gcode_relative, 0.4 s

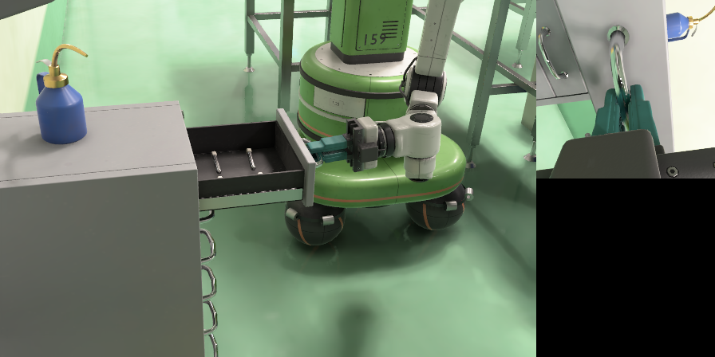R 550 -355 551, 1 -100 -8, -1 -8 100, 11. Camera 1586 -705 1142, -83 21 -51, 23 97 2

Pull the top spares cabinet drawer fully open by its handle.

G91 G1 X-0.2 Y72.6 Z0.1 A0.0 B0.0 C0.0 S0.0
